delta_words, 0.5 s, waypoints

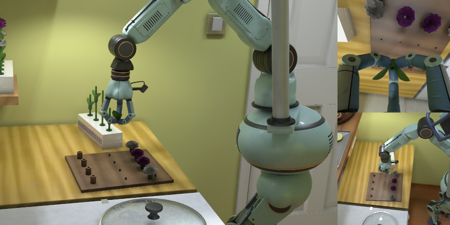R -139 522 1563, -3 100 -2, 1 -2 -100, 7, tips 0 -14 131, 9 6 131, -8 5 130. Base. Camera 661, 2 29 96, 100 -6 0

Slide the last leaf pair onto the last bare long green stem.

R left 40 up 40 away 110 ccw 2 tipright 1 close 7t500509494i490492490m509494493 B500500500
